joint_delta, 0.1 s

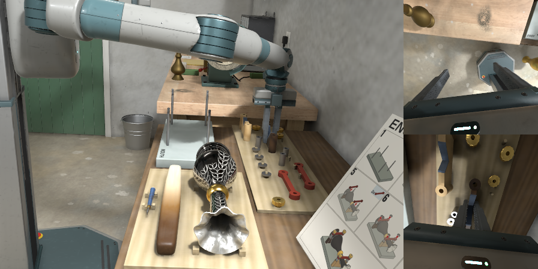R joints 85 32 -98 73 -91 78 -34, 722 -247 832, 0 0 -100, 97 -25 0, 18. L joints 105 70 -80 138 112 -102 71, 380 331 1078, 0 0 -100, 0 -100 0, 128. Torso joints 687. Base. Camera 180 -1302 1237, 27 91 -33, 96 -26 5

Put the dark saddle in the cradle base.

R500499500499500501500497 B500500500
